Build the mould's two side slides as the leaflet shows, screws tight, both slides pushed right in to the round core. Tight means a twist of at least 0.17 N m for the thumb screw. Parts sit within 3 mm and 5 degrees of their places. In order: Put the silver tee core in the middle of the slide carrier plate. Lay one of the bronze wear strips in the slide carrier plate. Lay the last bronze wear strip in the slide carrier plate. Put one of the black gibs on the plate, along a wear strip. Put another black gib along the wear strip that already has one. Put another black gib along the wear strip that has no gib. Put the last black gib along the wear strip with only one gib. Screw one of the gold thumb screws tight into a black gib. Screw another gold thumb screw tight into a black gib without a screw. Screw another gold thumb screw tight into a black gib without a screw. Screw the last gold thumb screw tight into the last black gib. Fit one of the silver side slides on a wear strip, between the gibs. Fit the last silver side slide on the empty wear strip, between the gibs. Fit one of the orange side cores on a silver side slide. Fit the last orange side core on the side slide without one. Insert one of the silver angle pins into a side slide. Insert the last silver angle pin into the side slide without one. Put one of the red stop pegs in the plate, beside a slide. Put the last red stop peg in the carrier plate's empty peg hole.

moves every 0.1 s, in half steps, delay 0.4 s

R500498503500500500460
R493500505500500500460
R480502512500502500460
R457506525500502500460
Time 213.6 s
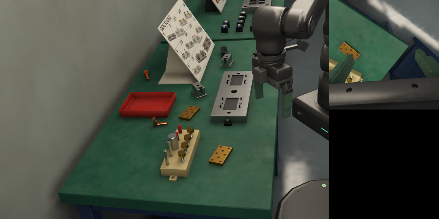C531 R555644487500600500540500408110e615549547

R434510539500504500466
R412514550500506500500
R399516558500506500500
R393516561499506502500
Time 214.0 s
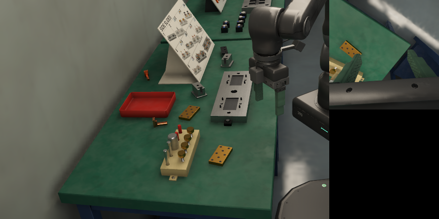C531 R552645488500600500539500408072e614550547

R392518563500506503500
R392520563502506501500
R392522563500506500500
R393524561500508500500
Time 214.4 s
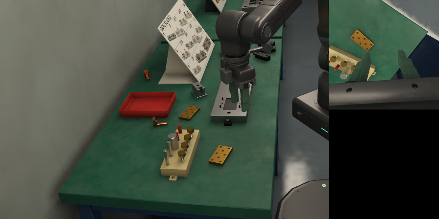C531 R532648500501600500535500406048e606552545

R395528560502508501500
R399536558500506503500
R407546554500504503500
R429552541502504501500
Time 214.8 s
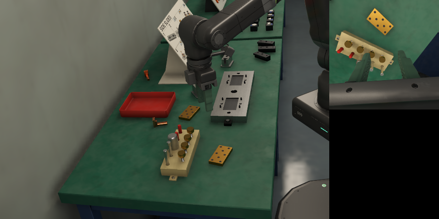C531 R509653513501600499531499405048e590557544

R457556525
R480546512
R493530505
R502516501
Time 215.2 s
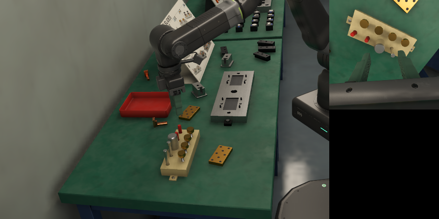C531 R487662526501600500527500404048e573566544

R503506500499502502500
hold
hold
hold
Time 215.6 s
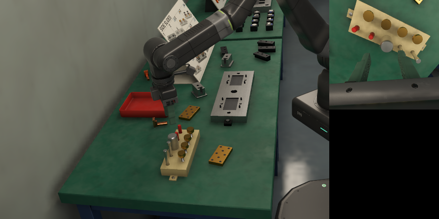C531 R483671528501600500526500403048e565572544

hold
R503498500
R504496498
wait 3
R500508500500498500500
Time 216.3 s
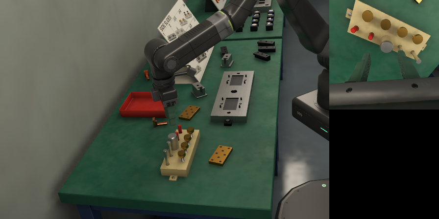C531 R483671528500600500525500403048e565572544

R498518499
R498524496
R498526496500498500500
R498528496
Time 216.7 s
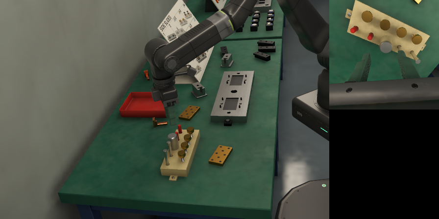C531 R483671528500600500525500403048e565572544

R500528497
R501528498
R502526501
R502524501
